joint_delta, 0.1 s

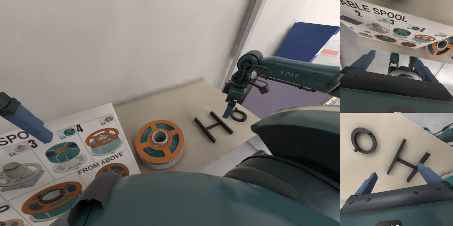R joints 76 97 -78 117 -89 88 -18, 323 -452 121, 0 1 -100, -62 78 1, 110. L joints 120 49 -81 124 -55 104 -99, 300 170 314, 0 0 -100, 0 -100 0, 110. Torso joints 406. Base. Camera 101 -37 484, 62 -32 -72, -46 -89 0

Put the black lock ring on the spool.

R534528463419500495406500 L500499500500500500500500
